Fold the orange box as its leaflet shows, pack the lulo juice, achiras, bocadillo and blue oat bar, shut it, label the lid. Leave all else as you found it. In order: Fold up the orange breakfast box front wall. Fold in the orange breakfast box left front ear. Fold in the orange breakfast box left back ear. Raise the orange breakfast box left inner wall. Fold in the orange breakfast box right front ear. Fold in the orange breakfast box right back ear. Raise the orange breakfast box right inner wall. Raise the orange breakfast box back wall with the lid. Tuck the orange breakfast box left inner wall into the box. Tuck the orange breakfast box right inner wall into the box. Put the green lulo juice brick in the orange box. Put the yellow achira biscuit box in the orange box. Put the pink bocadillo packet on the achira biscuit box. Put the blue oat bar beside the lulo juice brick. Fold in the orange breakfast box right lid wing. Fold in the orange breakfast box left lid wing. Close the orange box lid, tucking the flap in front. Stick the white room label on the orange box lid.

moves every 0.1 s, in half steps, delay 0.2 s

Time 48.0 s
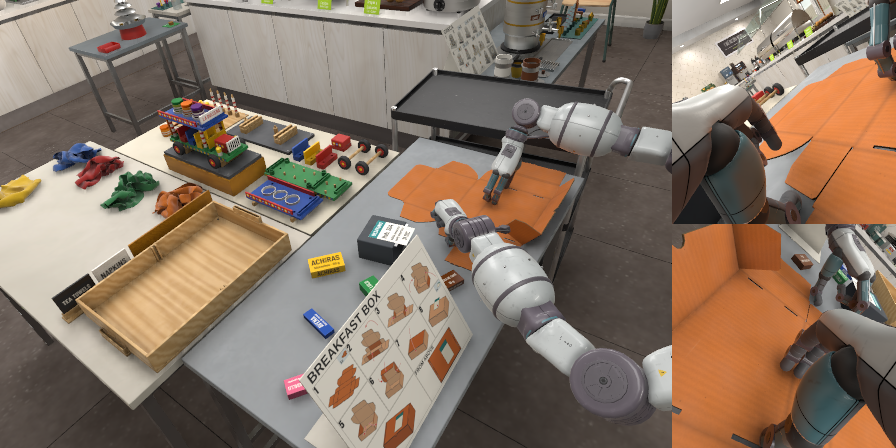C540 R605734560491599507436499424075t521510654i529605655m506606654e713684517 L553732519487590542526544414036t522480644i522401647m509446593e600698366

L501516513
Ri501503500 L510512517500498498500t501507502
L513512522
Ri502503500 L509512521500498500500t502506502
Rt499503499 L506506518t504505501
L505498515t506503501
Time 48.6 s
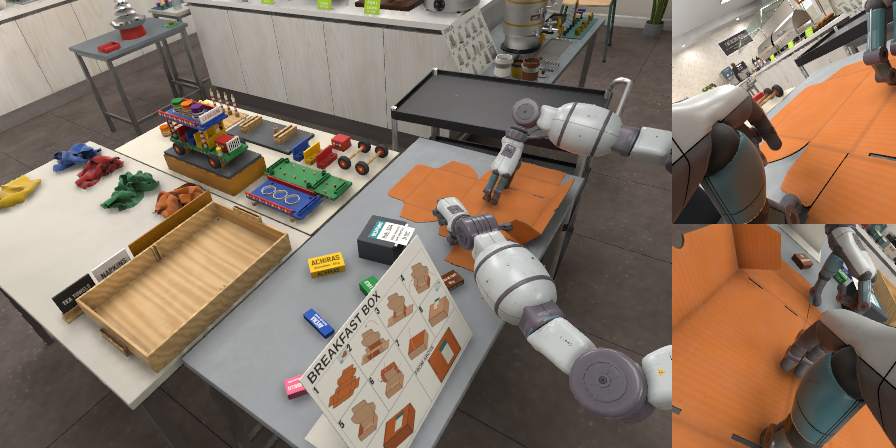C540 R605734560491599507435499424075t521510654i529605655m506606654e713685517 L555732521486590542527544414040t518484645i522401647m509446593e601700368

L505488515t508501500
Rt498504500i501503501 L507482516t509499500
L510478519t510497499
L509480521t511495499
L508490520t512494498
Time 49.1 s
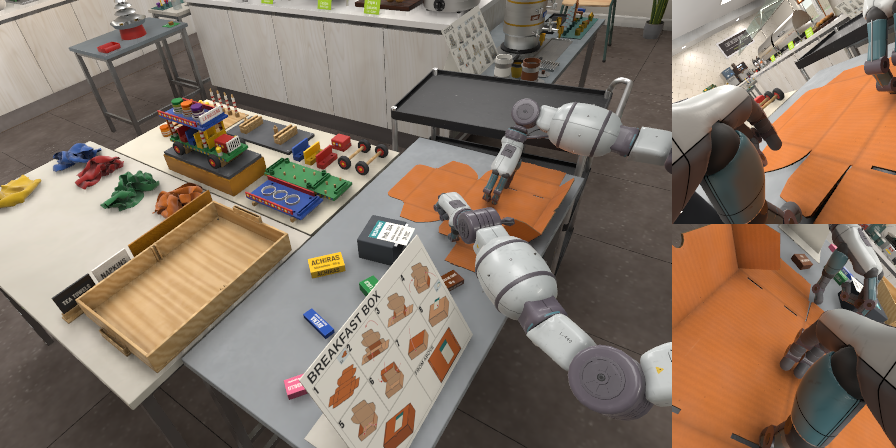C540 R605734560491599506436499424075t522510653i530605655m506606654e713684517 L556728522486590541526544414045t517489646i522401647m509446593e600699369

Rt497505501 L506504518t512494498
Lt513493498
R496510507498500500500i501504500 L494510507500500500500t513493498
R496510507 Lt513493498
Rt499505500 Lt509496498
